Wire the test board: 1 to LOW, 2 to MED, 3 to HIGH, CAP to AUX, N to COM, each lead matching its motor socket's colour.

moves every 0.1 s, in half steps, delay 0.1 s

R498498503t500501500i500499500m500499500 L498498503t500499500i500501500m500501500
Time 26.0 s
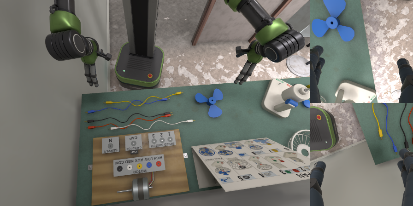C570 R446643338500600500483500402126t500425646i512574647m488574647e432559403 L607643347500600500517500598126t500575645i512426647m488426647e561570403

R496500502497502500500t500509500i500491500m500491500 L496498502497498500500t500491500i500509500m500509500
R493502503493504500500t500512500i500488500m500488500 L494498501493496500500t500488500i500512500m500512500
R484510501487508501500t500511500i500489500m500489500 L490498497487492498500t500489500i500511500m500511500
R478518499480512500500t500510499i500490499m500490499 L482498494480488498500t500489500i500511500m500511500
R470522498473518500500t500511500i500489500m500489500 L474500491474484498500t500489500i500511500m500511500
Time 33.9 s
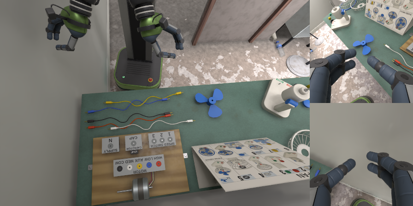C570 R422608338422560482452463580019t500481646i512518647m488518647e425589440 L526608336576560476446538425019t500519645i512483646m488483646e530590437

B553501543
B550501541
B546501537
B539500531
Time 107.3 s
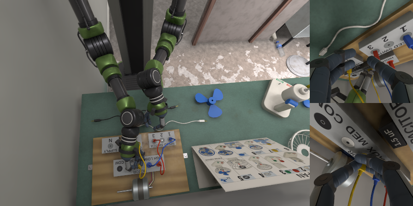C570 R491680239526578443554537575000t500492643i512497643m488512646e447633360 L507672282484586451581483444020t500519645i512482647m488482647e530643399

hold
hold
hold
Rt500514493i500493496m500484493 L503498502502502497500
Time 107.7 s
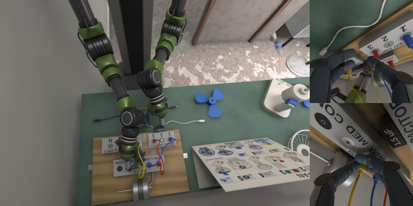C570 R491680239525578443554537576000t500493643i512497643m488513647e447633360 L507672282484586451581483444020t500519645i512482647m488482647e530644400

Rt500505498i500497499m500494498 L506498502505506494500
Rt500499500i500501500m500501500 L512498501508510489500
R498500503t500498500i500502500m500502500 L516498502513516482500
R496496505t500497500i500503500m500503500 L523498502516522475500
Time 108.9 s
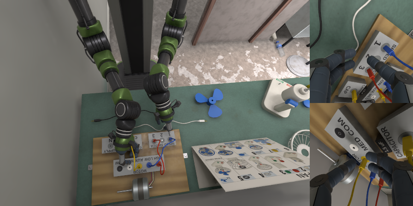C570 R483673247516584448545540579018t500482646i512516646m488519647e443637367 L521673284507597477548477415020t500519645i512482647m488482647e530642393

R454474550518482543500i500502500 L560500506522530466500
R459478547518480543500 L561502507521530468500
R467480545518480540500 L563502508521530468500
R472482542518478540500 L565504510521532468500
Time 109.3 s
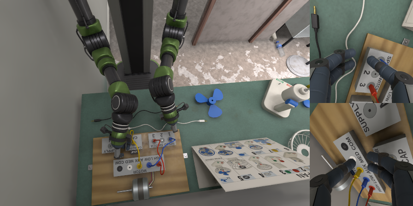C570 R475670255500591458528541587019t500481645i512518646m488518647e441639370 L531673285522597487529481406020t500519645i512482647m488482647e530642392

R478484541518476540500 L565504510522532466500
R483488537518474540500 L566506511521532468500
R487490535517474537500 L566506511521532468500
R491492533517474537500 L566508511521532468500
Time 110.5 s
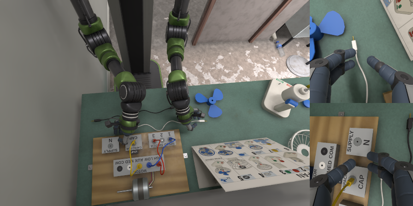C570 R470667270459586471465515593020t500481645i512518646m488518647e442640374 L562677290565576494474515405020t500519645i512482647m488482647e534643395

R511512523513466534500 L549520511518534471500
R511514523511466533500 L545522510517532473500
R512518521511464533500 L539522508515528476500
R512520521511464533500 L531520508511522481500
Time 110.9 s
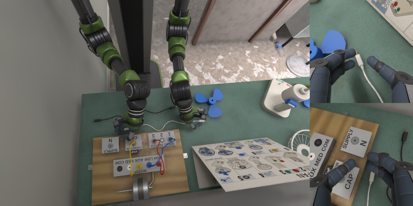C570 R472669274449580467447501585020t500481645i512518646m488518647e442640376 L571681291574566489460530413020t500519645i512482647m488482647e535644399

R510522520511464533500 L523516506508516486500
R510524520509464531500
R509526519511464530500
R508532520509464531500
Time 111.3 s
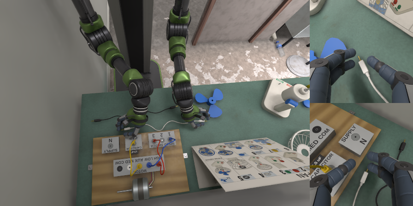C570 R474673276442572461432485572020t500481645i512518646m488518647e442641379 L574683292578561485456537418020t500519645i512482647m488482647e536644401

R506536519509464531500
R505540521509468529500
R503538520507472525500
R501534516506478519500
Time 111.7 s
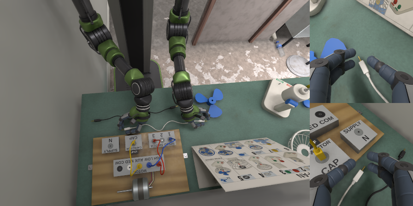C570 R475678279439564453424470557020t500481645i512518646m488518647e441642382 L574683292578560485456537418020t500519645i512482647m488482647e536644401

R501528513503482512500
R500516507503490507500
hold
hold
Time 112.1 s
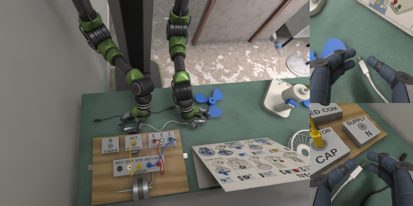C570 R475683281439560449421463550020t500481645i512518646m488518647e439642384 L574683292578560485456537418020t500519645i512482647m488482647e536644401

hold
R499500502
hold
R500504503 L498502503
R505510504500504500500 L496510505501502498500
R510518507500506500500 L493520507501504498500
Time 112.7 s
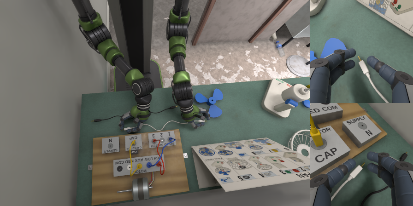C570 R475683281439560449422462549020t500481645i512518646m488518647e439642384 L574683292578560485456537418020t500519645i512482647m488482647e536644401

R514528508500510500500 L491530509500506500500
R514534508500510500500 L491534506500506500500
R510534507 L494534505
R506530505 L495530504
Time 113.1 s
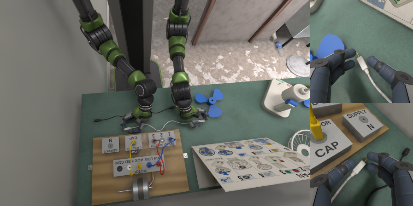C570 R477687282437560452424462553020t500481645i512518646m488518647e441642383 L573687293578560483454538420020t500519645i512482647m488482647e536644403

R500524503 L498524503
R499518502 L499520504t500502501
R496518505t500502501i500496500m500495500 L498520506502500501500t500499501i500505500m500505500
R496516505t500502501m500494500 L500518507t500499502i500506500
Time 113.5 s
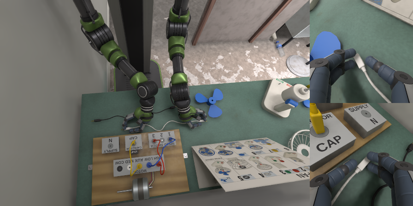C570 R478690281436560451425463554017t500484644i512518646m488518647e443641382 L573690292578559481453537420017t500515644i512482647m488482647e536644403

Rt500502501i500495500 Lt500499502m500506500
Rt500496501i500495500m500499499 Lt500499502i500506500m500506500
Ri500495500 Lt500504501i500506499m500501499
Ri500495500 Li500506500
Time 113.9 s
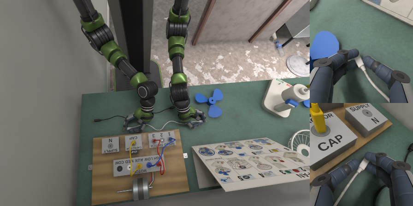C570 R478690281436560451424464554009t500488644i512513646m488516648e443641382 L572690292578559481453536420008t500511644i512488647m488485648e535644403

Ri500495500 Li500506500
Ri500495500 Lt500502501i500500499m500502499
Ri500495500 Lt500494498i500506497m500510497
Rt500500501i500497499m500496499 Lt500485494i500511494m500516494
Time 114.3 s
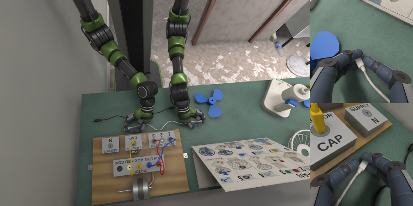C570 R478690281436560451424463554007t500488643i512508647m488516647e443641382 L573690292578559481453536420005t500512643i512494647m488485647e535644403

Rt500509496i500491495m500488495 Lt500480490i500516492m500521491
Rt500518491i500486491m500482492 Lm500521491
Rt500518491i500486492m500481492
Rt500515493m500480492 Lt500485492
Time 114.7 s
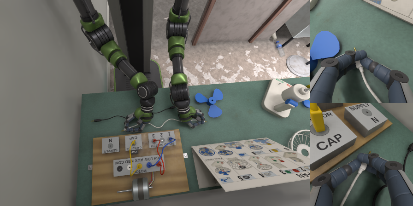C570 R478691282436560452425463554000t500492642i512500643m488514646e443641382 L573691292578559481453537420000t500506642i512501643m488486646e536644403

Rt500513494
Rm500479491
hold
hold
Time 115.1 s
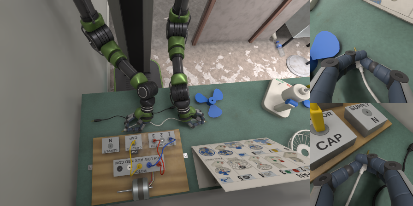C570 R478691282436560452425462554000t500493641i512499642m488514646e443641381 L573691292578559482453538420000t500506642i512501643m488486646e535644402

R496504505499504494500 L501510508499496504500
R495498504499508492500 L501504508497492508500
R494486501496514485500 L501496508492486514500
R494472495495518479500 L503486507489480519500t500486493m500523490
R494456491492524474500 L502474504484472523500
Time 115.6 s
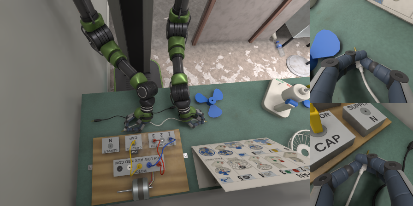C570 R478690282436562454425465556000t500493641i512499642m488514646e443642382 L573690292577561483454535418000t500506642i512501643m488486646e536644403

R494448491492528470500t500508497i500495498m500483493 L500464503480468525500
R493444490492532467500t500502500i500499500m500488495 L500456503477466525500t500491496i500506497m500519492
R491446489490532466500t500501501i500500501m500489496 L499458504477464528500t500496499i500501499m500514494
R488448489490534466500t500502500i500499500 L499458504477464528500t500498500i500499500m500513495
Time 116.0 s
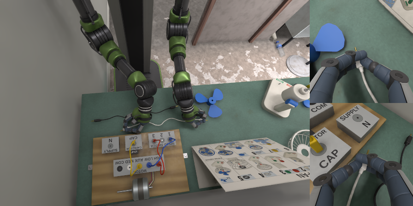C570 R477683280440570460430479568000t500492642i512499643m488514646e442641381 L573686293571569489465521409000t500506642i512501643m488486647e536644402

R490450490490532466500t500504499 L498458506477464528500
R487452491490532466500t500506498i500498499 L497460508477466528500t500496499i500501500
R487454491489532465500 L497460508475466528500
R487458491489532465500 L494460508475466528500
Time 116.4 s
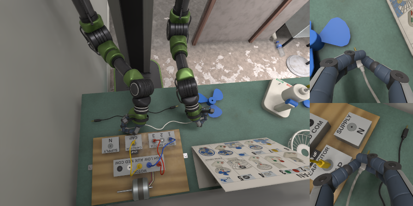C570 R475676278448579466441495580000t500491643i512500644m488514646e442641380 L573680294561579492481505402000t500509643i512499643m488487647e536644402

R487460491489532465500m500489496 L491462509475468528500
R488462489489532465500 L491464509475468528500t500494498i500502499
R488464489489532465500 L489466509476468530500
R487466488489530465500 L489466509475468528500
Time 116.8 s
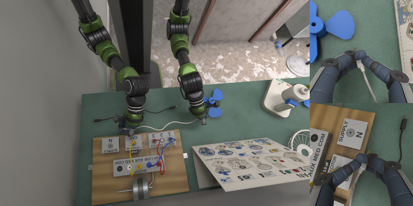C570 R474669277459586470457511589000t500491643i512500644m488514646e441641379 L572674295550586490500489401000t500509644i512500644m488487647e536644402

R487470488489530465500 L485466507473470530500
R487472488489530465500 L483468507473470530500
R486474485487530463500 L479470505473472530500
R487478483487528463500 L476474505473472530500
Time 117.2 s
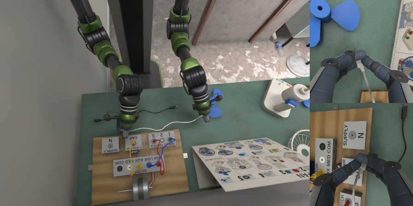C570 R472664274472591470476523594000t500491643i512500644m488514647e440641378 L569669296537592485520476405000t500509644i512500644m488487647e536644404

R488480482488528462500 L473478503472472532500
R490484483488528462500 L472480502471474533500
R490486480486528461500 L468480497471476533500
R491490479485526462500 L465484494471478533500
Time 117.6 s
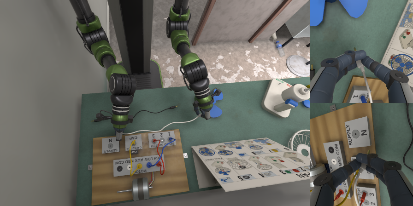C570 R471661271486594468497532595000t500491643i512500644m488514647e438641378 L565666296524594475539467414000t500509644i512500644m488487647e536645407

R493492475485526462500 L460486491470478535500
R494496474485524462500 L457492488470480535500
R495498472485524459500 L452494485470482538500
R498502469485524459500 L446500479471484536500
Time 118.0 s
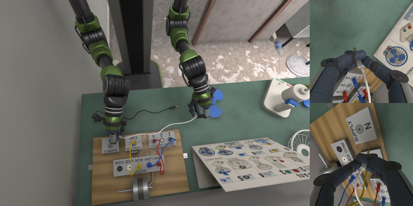C570 R470660267501592462518537591000t500491643i512500644m488514647e436642379 L559663294510592462556463426000t500509644i512500644m488487647e536645410

R500506466485524459500 L437504472471488536500
R503512458485522459500 L425512461474494533500
R509520447485520462500 L415518451478500531500
R516528430486516468500 L404524438484506523500
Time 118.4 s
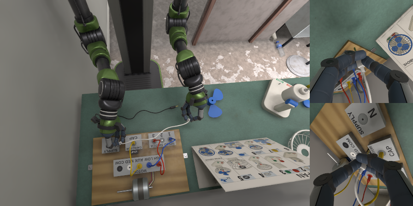C570 R471661261516587454538538584000t500491643i512500644m488514647e435642379 L549664289496585448568464436000t500509644i512500644m488487647e535645413

R523536418489514475500 L397528431488512516500
R524540412491510481500 L400532430493516510500
R526540416t500508497i500496498m500486495 L409530434496516505500t500491496i500504498m500514494
R522532432497502493500t500510496i500494497m500485494 L430524450499514502500t500489495i500506497m500516494
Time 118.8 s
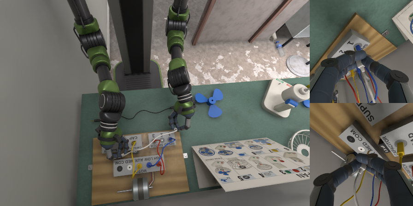C570 R474666249525581447551536578000t500491643i512500644m488514647e437640372 L533668278484580442569466435000t500509644i512500644m488487647e535645407

R518524451t500512494i500492496m500483493 L450516464t500487493i500507496m500518492
R512514474t500514493i500491495m500481491 L472508480t500493497i500503499m500514495
Rt500508496i500495498m500485494 L486504492i500501500m500511496
Rt500504499i500499499m500488495 Lt500494498
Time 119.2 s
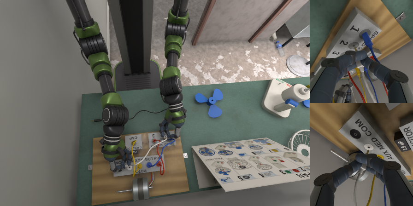C570 R478671239527579446552535578000t500493643i512498643m488514647e440636364 L524672271480580443565467432000t500507643i512501643m488486647e533644400

L499500502500502500500m500512496
Ri500498499
hold
hold
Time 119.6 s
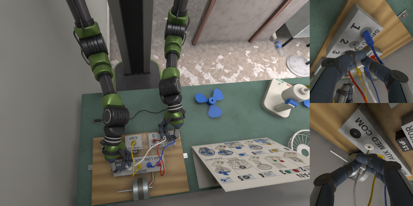C570 R478671239527579446552535578000t500491643i512499643m488514647e440636363 L523672270480580443564467431000t500508643i512500644m488486648e533644400

R499498502
R500502500 L499502502
R500508500 L496508499
R502514497 L495514496
R504514495 L493514493
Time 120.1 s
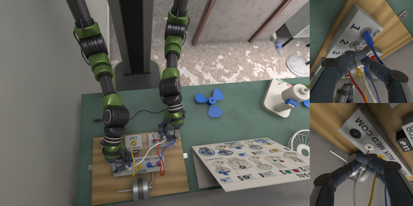C570 R478672238527579445552535577000t500491643i512499644m488514647e440636363 L523673270480580443564467431000t500508643i512500644m488486648e533644400

R506514495 L493514493
R507512493 L491512491
R508512496 L492510494499500502500
R507510497499500502500 L495510496
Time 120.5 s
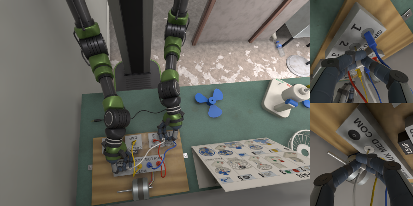C570 R479674237527579446552535578000t500491643i512499644m488514647e441635362 L522675269480580443564467431000t500508643i512500644m488486648e533643398

R504510501496500505500 L499512502496500502500
R502510504496500509500 L502512504495500504500
R501508506 L503512507495500504500
Rt500507497i500497499m500488495 Lt500490496i500504498m500514494
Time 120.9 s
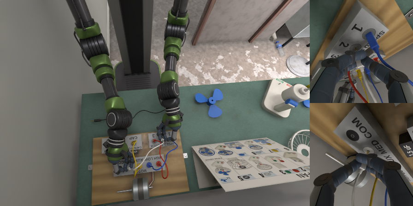C570 R480676237525579444551538577000t500491643i512499644m488513646e442635362 L522677268479578441565466432000t500508643i512500644m488486648e533644399

Rt500506497i500498499m500489496 Lt500488494i500506497m500516493
R499502502499500502500 Lt500486493i500508496m500518492
Rt500507497i500497499 Lt500484491i500509495m500520491
Rt500510496i500495498m500487495 Lt500482490i500511494m500522490
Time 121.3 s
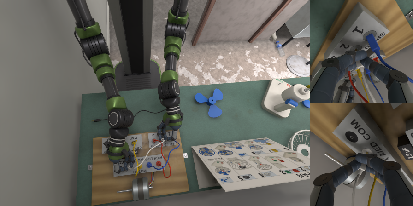C570 R480677237524579444551539577000t500491643i512499644m488513646e442635362 L522677269478577440565466432000t500507643i512501644m488487647e533644400

Rt500509496i500496498 Lt500481490m500523490
Rt500506498i500498499m500490497 Lt500482490i500511494
hold
R497498500m500489496
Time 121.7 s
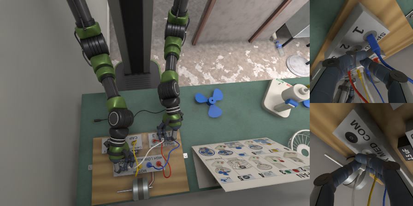C570 R480677237524579444551539577000t500491643i512498644m488513646e442635362 L522677268478577440565466432000t500506642i512502643m488486648e533644400

Rt500507497
hold
hold
hold
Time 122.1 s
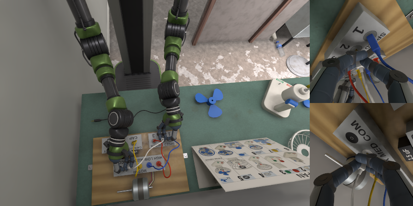C570 R480677237524579444551539577000t500491644i512499644m488513647e442635362 L522677269478577440565466432000t500506642i512502643m488486648e533644400

hold
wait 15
R497506500 L502512504
R499514502 L502520504
R499522502 L502528504
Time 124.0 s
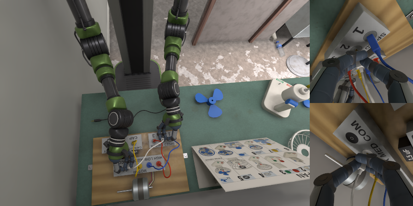C570 R479678237524579444551539577000t500491644i512499644m488512646e442635362 L522678269478577440565466432000t500506642i512502643m488486648e533644400

R499526502t500510495i500496498m500488496 L502530501500500500500
R497530500t500513494i500494497m500487495 L502534501
R498532499t500515493i500492496m500485495 L502538501
R498528499t500517491i500491495m500483494 L502538501
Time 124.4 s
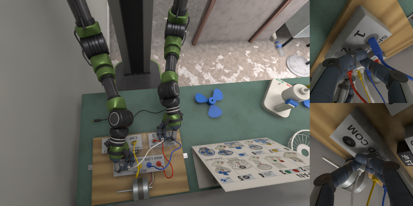C570 R480680238524579443551540576000t500491643i512498643m488512646e442635362 L522679269478576439565465432000t500506642i512502643m488487647e533644400

R498524499t500519490i500490494m500482493
R497510500t500520489i500489494m500481492 L500516503
R497498500i500490494 L502502501
R498496499 L502500501
